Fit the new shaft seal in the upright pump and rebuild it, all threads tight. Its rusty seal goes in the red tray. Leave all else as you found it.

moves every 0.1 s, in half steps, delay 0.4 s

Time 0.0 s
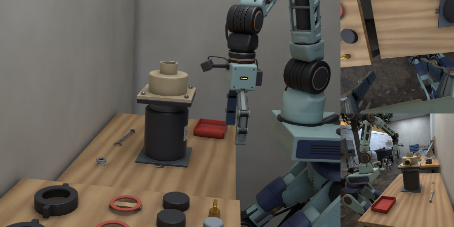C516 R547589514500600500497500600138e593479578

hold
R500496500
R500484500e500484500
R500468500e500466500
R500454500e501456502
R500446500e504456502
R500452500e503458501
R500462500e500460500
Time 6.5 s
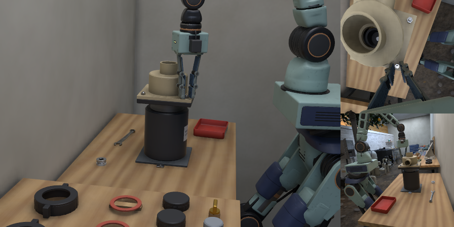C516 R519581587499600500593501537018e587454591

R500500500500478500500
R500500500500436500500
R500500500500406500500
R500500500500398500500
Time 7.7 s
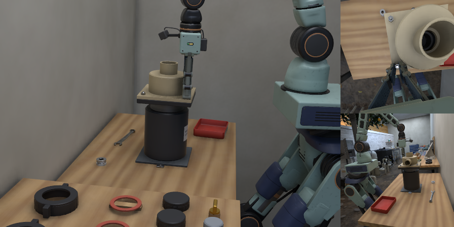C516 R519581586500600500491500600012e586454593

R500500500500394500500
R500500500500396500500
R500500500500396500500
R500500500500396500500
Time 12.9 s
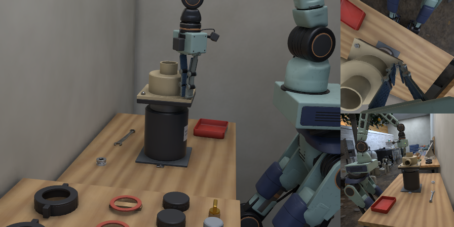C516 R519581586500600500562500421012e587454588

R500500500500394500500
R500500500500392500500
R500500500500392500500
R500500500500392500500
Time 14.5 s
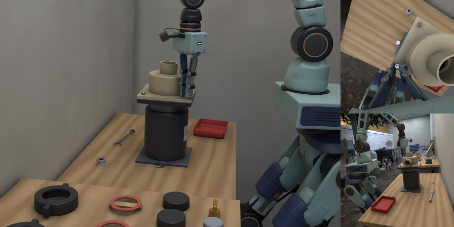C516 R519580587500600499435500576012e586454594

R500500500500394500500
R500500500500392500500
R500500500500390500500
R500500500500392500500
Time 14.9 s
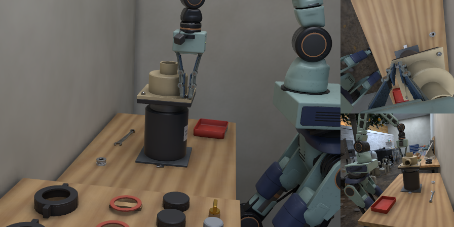C516 R519580587499600500400499506012e586454596

R500500500500402500510
R500500500500440500508
R500500500500478500500
hold
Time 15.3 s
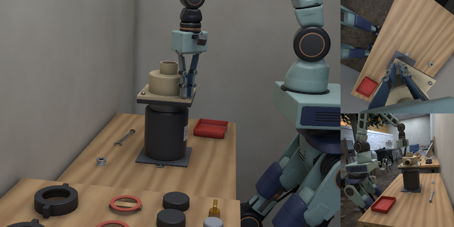C516 R519580587500600500427499432012e586454598

R500500500500508500500
R500500500500546500500
R500500500500586500500
R500500500500604500500
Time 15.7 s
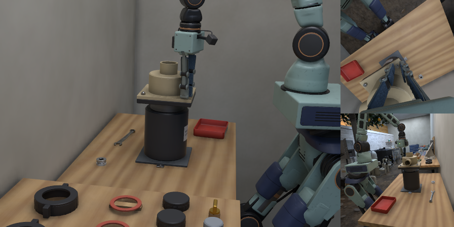C516 R519580586500600500457500410020e586454599

R500500500500608500500
R500500500500610500500
R500500500500606500500
R500500500500606500500
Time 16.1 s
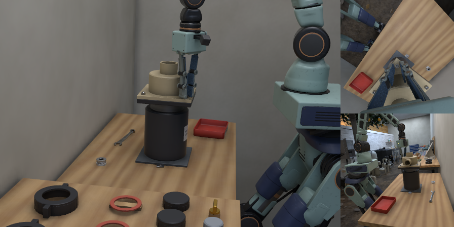C516 R519580587500600500424500435020e586454598

R500500500500606500500
R500500500500606500500
R500500500500610500500
R500500500500608500500
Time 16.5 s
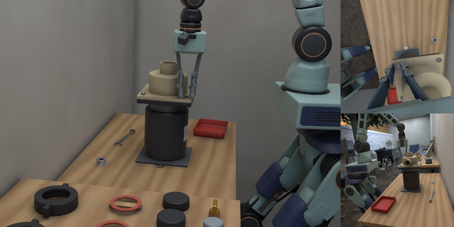C516 R519580587499600500401500511020e586454596

R500500500500608500500
R500500500500608500500
R500500500500606500500
R500500500500606500500
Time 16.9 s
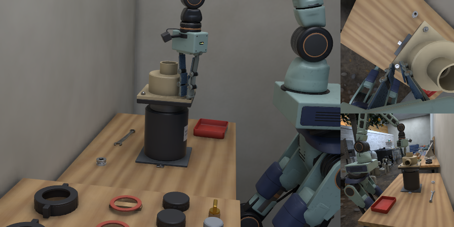C516 R519580587499600500439500579020e587454595

R500500500500608500500
R500500500500608500500
R500500500500606500500
R500500500498608501500
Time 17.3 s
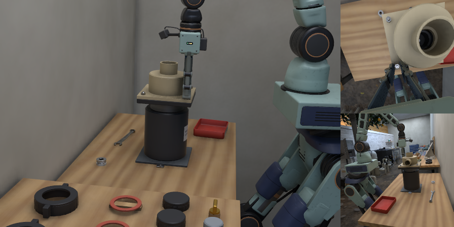C516 R519580587499600500514500599020e587454593

R500500500498606501500
R500500500500606500500
R500500500500606500500
R500500500500606500500
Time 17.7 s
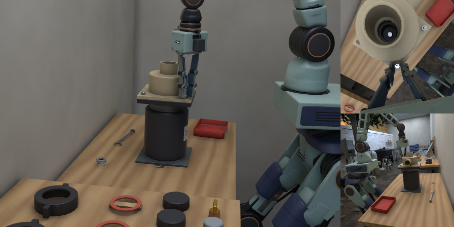C516 R519580587500600500582500557020e587454591

R500500500500606500500
R500500500500610500500
R500500500500600500500
R502500499500562500500
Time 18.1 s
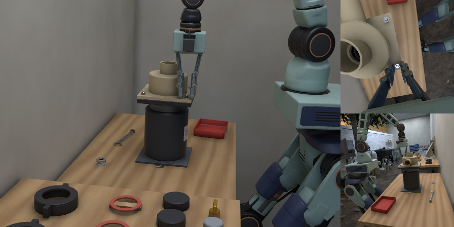C516 R519580587499600500598501481020e587454590

R500500500
hold
hold
R500500500500500500480
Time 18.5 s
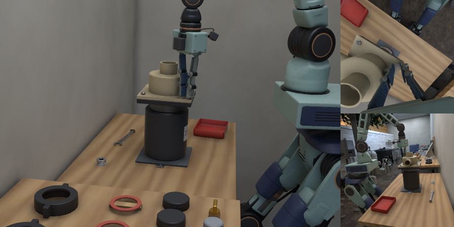C516 R519580587500600500559500419020e587454588

hold
hold
hold
R500500500500492500500
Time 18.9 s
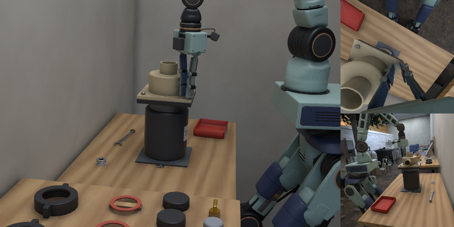C516 R519580587500600500556500417020e587454588

R500500500500456500500
R500500500500416500500
R500500500500394500500
R500500500500394500500
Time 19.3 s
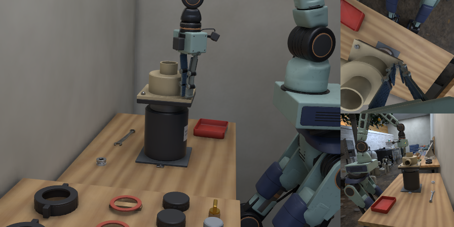C516 R519580586500600500557500418012e587454588

R500500500500394500500
R500500500500392500500
R500500500500394500500
R500500500500394500500
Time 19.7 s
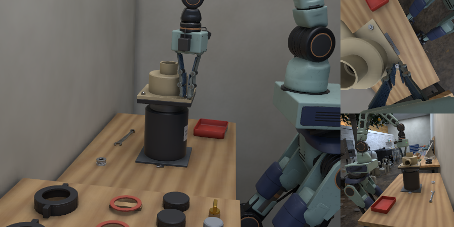C516 R519580587500600500594500466012e587454589

R500500500500394500500
R500500500500392500500
R500500500500394500500
R500500500500390500500
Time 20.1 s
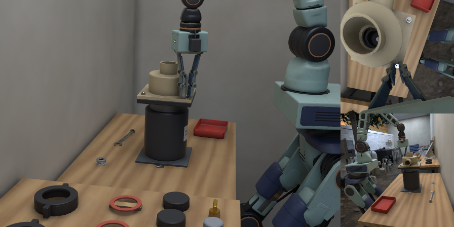C516 R519580587500600499590501544012e587454591

R500500500500392500500
R500500500501394502500
R500500500501392502500
R500500500500392500500
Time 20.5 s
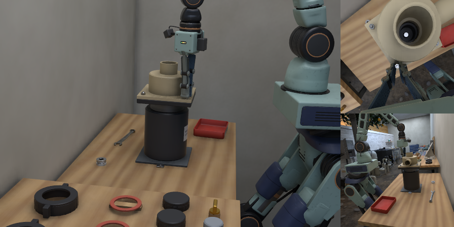C516 R519580587500600500530500595012e587454592

R500500500500394500500
R500500500500392500500
R500500500502392499500
R500500500500392500500
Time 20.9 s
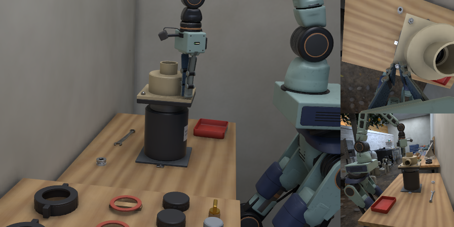C516 R519580586499600500452500588012e587454594

R500500500500394500500
R500500500500394500500
R500500500500394500500
R500500500500392500500
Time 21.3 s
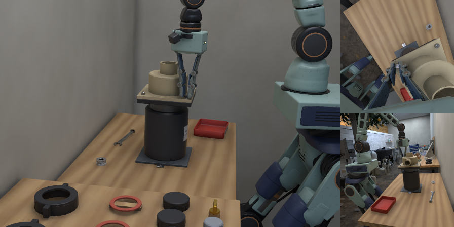C516 R519580586500600500403500526012e586454595

R500500500500392500500
R500500500500400500510
R500500500500438500508
R500500500500478500500
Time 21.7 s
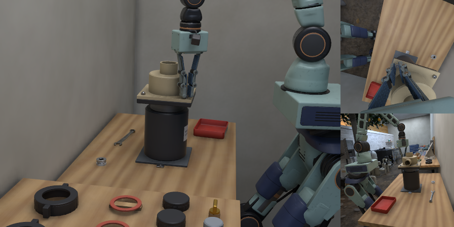C516 R519580586500600500414500449012e586454597

hold
R500500500500508500500
R500500500500546500500
R500500500500586500500
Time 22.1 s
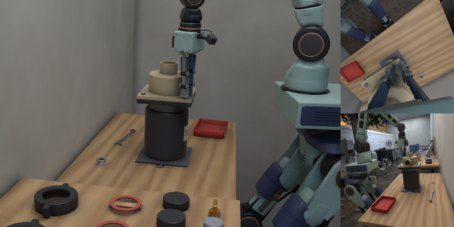C516 R519580587500600500456500410020e586454599

R500500500500604500500
R500500500500606500500
R500500500500608500500
R500500500500608500500
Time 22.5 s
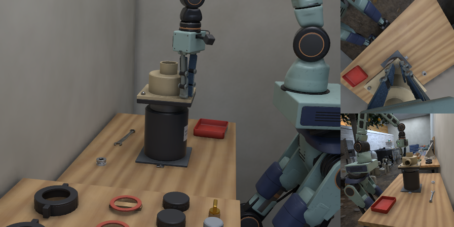C516 R519580587500600500437500422020e586454598

R500500500500608500500
R500500500500608500500
R500500500500606500500
R500500500500606500500
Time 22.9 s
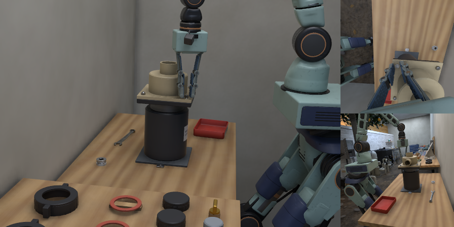C516 R519580587500600500400500490020e586454597

R500500500500608500500
R500500500500606500500
R500500500500606500500
R500500500500608500500
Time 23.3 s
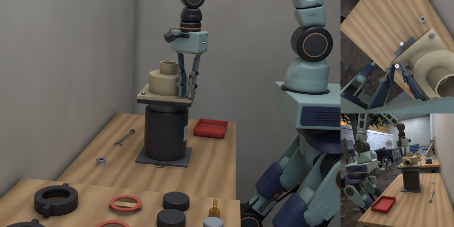C516 R519580587499600500425500566020e587454595

R500500500500606500500
R500500500500608500500
R500500500500606500500
R500500500500608500500
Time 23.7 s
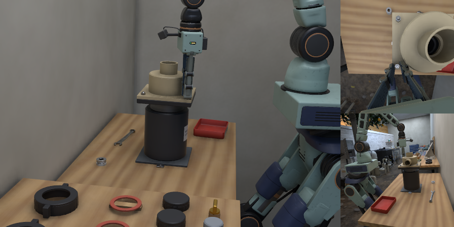C516 R519580586499600500495500600020e587454593

R500500500500608500500
R500500500500608500500
R500500500500608500500
R500500500500606500500
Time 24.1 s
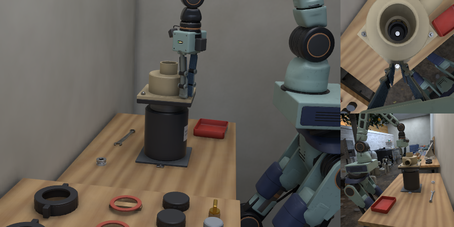C516 R519580587500600500568500573020e587454591

R500500500500606500500
R500500500501606502500
R500500500501608502500
R500500500500598500500
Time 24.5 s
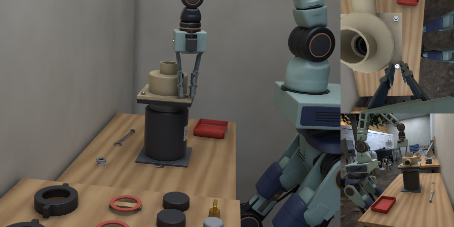C516 R519580586500600500600500500020e587454590

R500500500500564500500
hold
hold
R500500500500500500500
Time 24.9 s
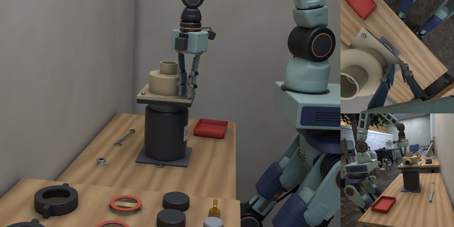C516 R519580587500600500570500429020e587454588

hold
R500500500500500500480
hold
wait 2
R500500500500492500500
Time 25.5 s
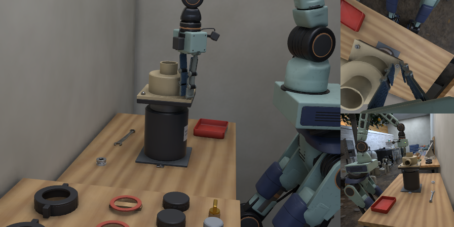C516 R519580586500600500556500417020e587454587

R500500500500456500500
R500500500500418500500
R500500500500398500500
R500500500500396500500
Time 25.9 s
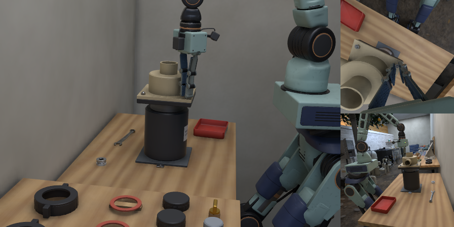C516 R519580586500600500556500417012e587454587

R500500500500396500500
R500500500500396500500
R500500500500394500500
R500500500500398500500
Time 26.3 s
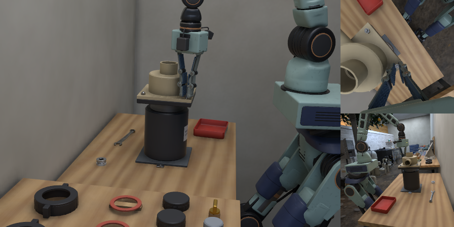C516 R519580586500600500590500456012e587454589

R500500500500396500500
R500500500500396500500
R500500500500394500500
R500500500500396500500
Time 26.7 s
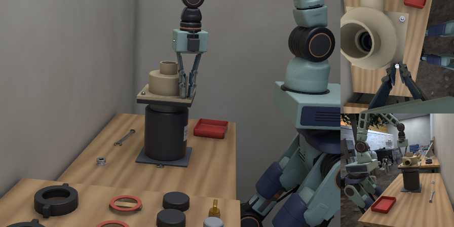C516 R519580586499600500595501532012e587454590

R500500500500396500500
R500500500500396500500
R500500500500394500500
R500500500500396500500
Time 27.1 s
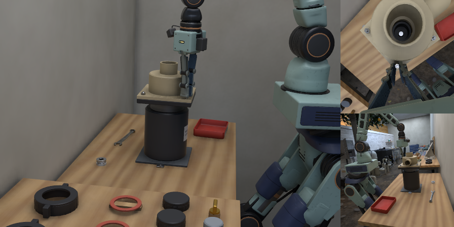C516 R519580586499600500544501590012e587454592

R500500500500394500500
R500500500500396500500
R500500500501398502500
R500500500501394502500
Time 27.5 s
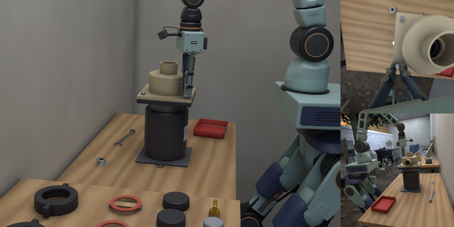C516 R519580587500600499468500595012e587454593

R500500500500396500500
R500500500500394500500
R500500500500394500500
R500500500500398500500e499502514
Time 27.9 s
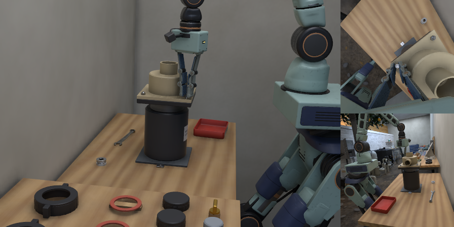C516 R519580587500600500410500544012e587454595

R500500500500396500500
R500498500500402500500
R500490500500438500500
R500484500501486502500
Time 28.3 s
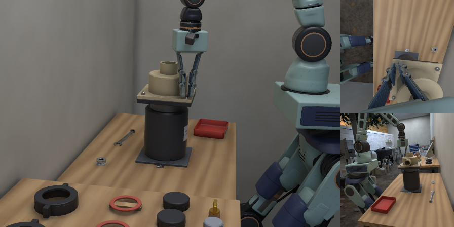C516 R519580587500600499405500468012e587454597

R500488500501536502500
R500496500500574500500
R500500500499590498500
R500500500500594500500
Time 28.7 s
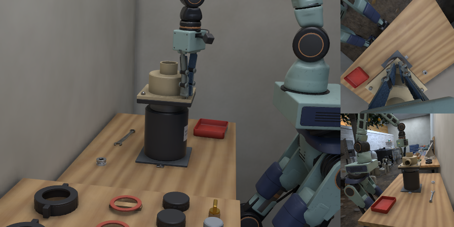C516 R519579587500600500444500417012e587454599

R500500500500594500500
R500500500500592500500
R500500500500594500500
R500498500500588500500
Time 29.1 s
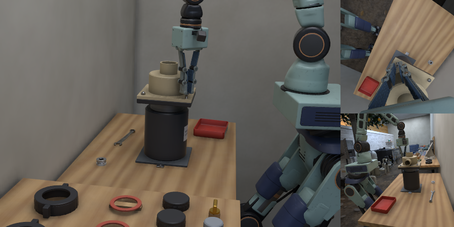C516 R519577587500600500414500450012e588454598

R499494498500562500500
R493488492500534500500
R481486476500528500500
R467488457500532500500
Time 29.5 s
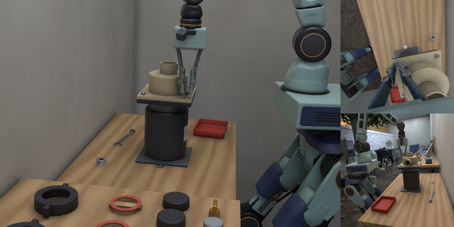C516 R519577587500600500401500517012e588454596

R454498439500534500500
R443508425500534500500
R439520422498534501500
R440530424498536501500
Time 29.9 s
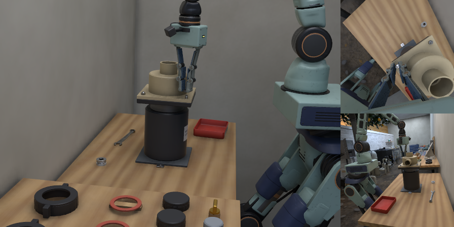C516 R517575584499600500414500551012e588454595

R448546433499536503500
R455564441499536503500
R465582453499536503500
R474592464498536501500
